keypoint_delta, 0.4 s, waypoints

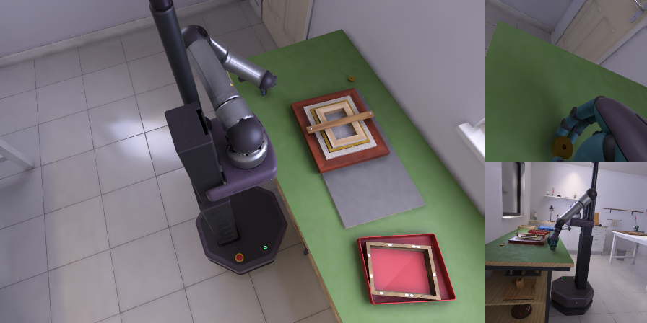R 56 1147 946, 1 100 0, 17 0 99, 22, tips 15 28 124, 24 64 125, 6 65 125, -10 40 60, -21 40 55. Base. Camera 1989, -4 90 44, 100 4 0

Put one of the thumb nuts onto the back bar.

R500476500502500514497500486t502517495i498490497m500493497r500501497l500501498 B500500500
